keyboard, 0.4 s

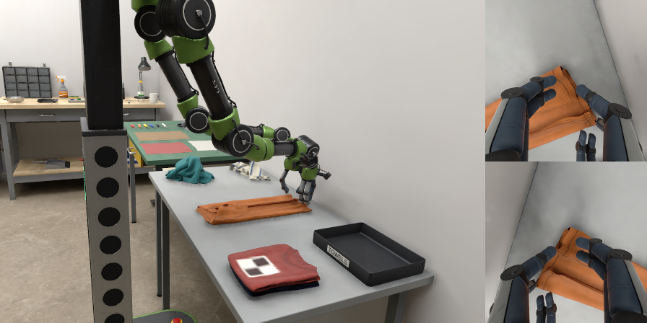R 284 523 1377, 0 100 0, -52 0 -86, 29, tips 0 -24 145, 12 23 146, -12 23 147. L 238 523 1482, 0 100 0, 98 0 -19, 30, tips 0 24 146, 12 -23 147, -12 -22 147. Base. Camera 1372, 1 27 96, 100 -5 0

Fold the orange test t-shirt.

R> f17 e2 z2 L> f17 q2 z2
